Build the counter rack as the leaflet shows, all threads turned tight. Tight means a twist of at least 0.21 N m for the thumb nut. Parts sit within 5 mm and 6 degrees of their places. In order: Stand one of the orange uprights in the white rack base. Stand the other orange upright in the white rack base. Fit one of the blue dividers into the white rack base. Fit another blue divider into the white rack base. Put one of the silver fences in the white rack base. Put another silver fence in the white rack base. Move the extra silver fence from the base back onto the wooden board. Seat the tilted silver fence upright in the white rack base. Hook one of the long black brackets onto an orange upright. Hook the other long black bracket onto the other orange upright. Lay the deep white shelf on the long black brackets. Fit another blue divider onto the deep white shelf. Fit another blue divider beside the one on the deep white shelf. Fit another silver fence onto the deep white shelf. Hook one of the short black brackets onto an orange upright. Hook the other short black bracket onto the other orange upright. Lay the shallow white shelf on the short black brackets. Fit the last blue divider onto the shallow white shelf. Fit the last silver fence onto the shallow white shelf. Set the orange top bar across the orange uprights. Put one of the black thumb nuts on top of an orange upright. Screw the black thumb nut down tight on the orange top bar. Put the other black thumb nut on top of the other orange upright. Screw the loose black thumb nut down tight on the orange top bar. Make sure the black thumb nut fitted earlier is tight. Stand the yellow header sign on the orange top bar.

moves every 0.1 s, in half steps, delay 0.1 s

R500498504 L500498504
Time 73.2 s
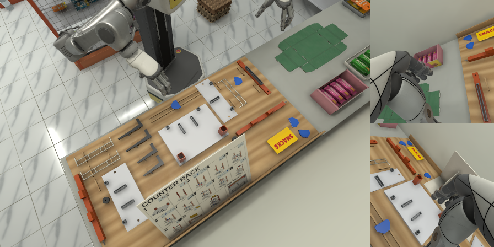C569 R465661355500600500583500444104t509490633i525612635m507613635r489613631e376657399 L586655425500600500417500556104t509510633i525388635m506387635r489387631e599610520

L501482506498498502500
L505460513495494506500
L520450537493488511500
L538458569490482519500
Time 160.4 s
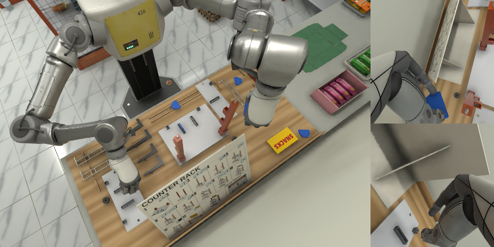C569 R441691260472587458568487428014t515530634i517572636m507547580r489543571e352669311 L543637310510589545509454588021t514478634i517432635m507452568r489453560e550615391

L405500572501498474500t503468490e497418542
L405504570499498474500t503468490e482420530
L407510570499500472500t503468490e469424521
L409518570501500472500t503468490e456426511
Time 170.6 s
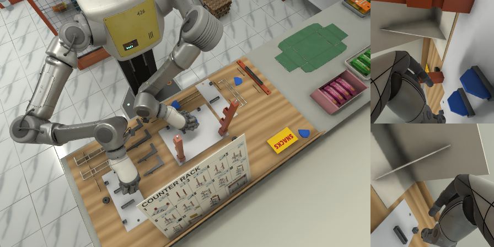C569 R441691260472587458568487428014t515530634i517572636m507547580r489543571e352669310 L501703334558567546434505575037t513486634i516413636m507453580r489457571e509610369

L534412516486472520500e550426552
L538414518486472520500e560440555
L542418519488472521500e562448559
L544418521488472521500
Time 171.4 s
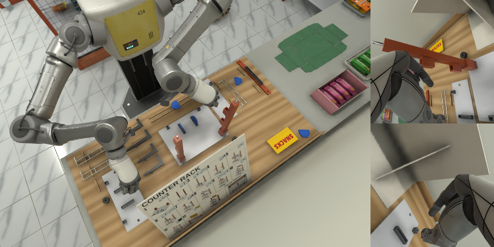C569 R441691260472587458568487428014t515530634i517572636m507547580r489543571e352669311 L516670341514589544410493543037t513486634i516413636m507453580r489457571e533583396

L570450536488472521500
L574458539488472519500
L572462536488474519500e552496576
L563460531488478517500e540496569
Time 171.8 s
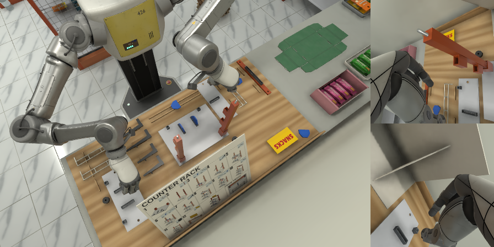C569 R441691260472587458568487428014t515530634i517572636m507547580r489543571e352669311 L530659347492593535405482526037t513486634i516413636m507453580r489457571e548579414

L551458526490480513500e530498556
L534464520495488509500e518500536
L521472512498494504500
L511484507
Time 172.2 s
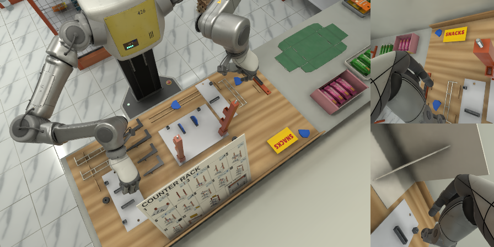C569 R441691261472586458568487428014t515530634i517572636m507547580r489543571e352669311 L540651352477594526405473514037t513486634i516413636m507453580r489457571e555578427

hold
L500498502
hold
hold
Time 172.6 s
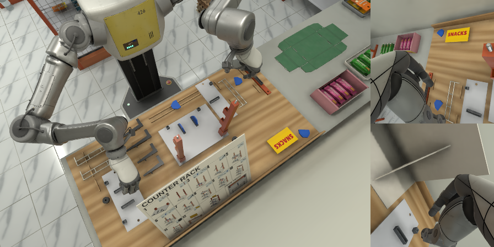C569 R441691260472587458568487428014t515530634i517572636m507547580r489543571e352669311 L542649353477594526405473513037t513486634i516413636m507453580r489457571e555578429

hold
B499497500
B497489500
B493477500
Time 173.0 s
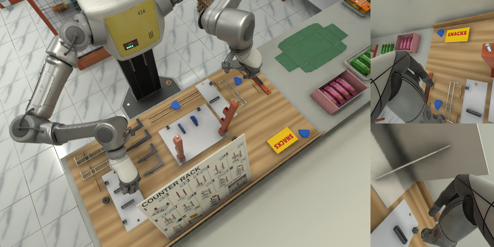C569 R440691260472586458568487428014t515530634i517572636m507547580r489543571e351669311 L541649353477594526405473513037t513486634i516413636m507453580r489457571e554578428

B489465500
B486455501
B484447501
B482441501
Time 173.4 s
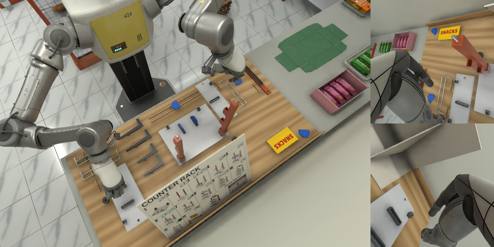C569 R427691257472586458568487428014t515530634i517572636m507547580r489543571e338669307 L528649349477594526405473513037t513486634i516413636m507453580r489457571e541578425

B481439500
B481438500
B481439501
B483444501
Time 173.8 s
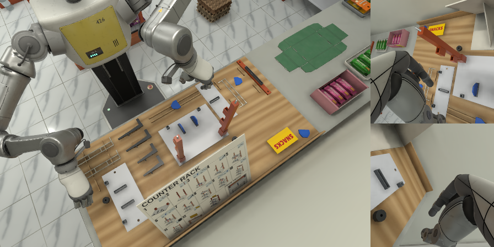C569 R401691250472586458568487428014t515530634i517572636m507547580r489543571e312669300 L502649342477594526405473513037t513486634i516413636m507453580r489457571e515578418

B485450500
B487460500
B490470500
B494482500
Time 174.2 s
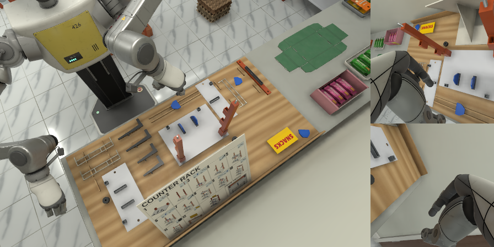C569 R379691243472587458568487428014t515530634i517572636m507547580r489543571e291669293 L480649336477594526404473513037t513486634i516413636m507453580r489457571e494578412

hold
hold
hold
hold
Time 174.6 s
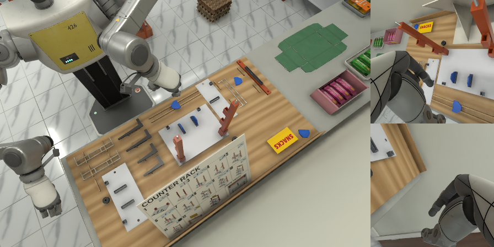C569 R376691243472587458568487428014t515530634i517572636m507547580r489543571e287669292 L476649335477594526405473513037t513486634i516413636m507453580r489457571e489578411

hold
hold
hold
hold
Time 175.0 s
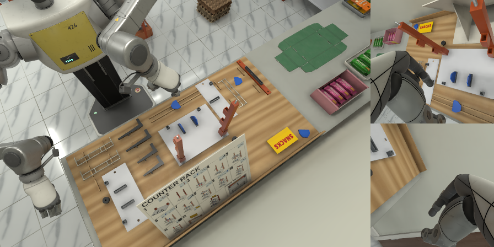C569 R375691242472587458568487428014t515530634i517572636m507547580r489543571e286669292 L476649335477594526405473513037t513486634i516413636m507453580r489457571e489578411

hold
hold
R500480504504496500500t500499500i500501500
R499464506508490499500t499496500i499504500
